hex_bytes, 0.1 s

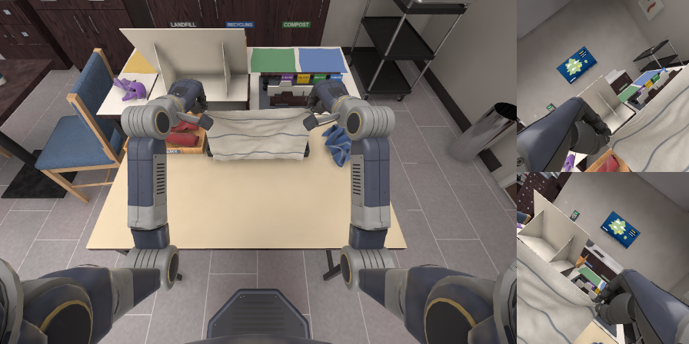R 158 431 515, -10 87 49, -18 -50 85, 0, tips 15 42 124, 22 53 126, 4 45 124, -13 47 122, -27 49 110. L -159 430 515, 10 86 49, -18 50 -85, 0, tips 12 -40 124, 20 -45 124, 4 -48 126, -13 -47 122, -27 -49 110. Base. Head 0 56. Camera 707, 0 83 56, 100 0 0

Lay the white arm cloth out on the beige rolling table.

81775F837800800800FFF8008008008008008008008008008008008008008008008188A283A800800800FF7800800800800800800800800800800800800800800800800800800800800
